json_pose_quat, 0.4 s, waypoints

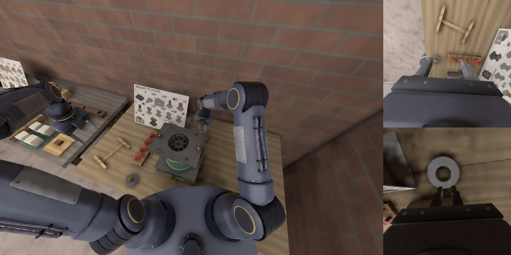R 549 -111 906, -1 -1 -100, -42 -91 1, 22. L 401 449 1106, 0 0 -100, 92 -39 0, 72. Base. Camera 45 -4 1592, 60 -4 -80, -6 -100 0
{"right": {"position": [0.549, -0.111, 0.906], "rotation": [0.005, 0.976, -0.217, -0.002], "gripper": 0.022}, "left": {"position": [0.401, 0.449, 1.106], "rotation": [0.000, -0.835, -0.551, -0.001], "gripper": 0.072}, "base": [0.000, 0.000, 0.000]}

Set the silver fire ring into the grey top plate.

{"right": {"position": [0.569, -0.106, 0.832], "rotation": [0.003, 0.981, -0.194, 0.002]}}
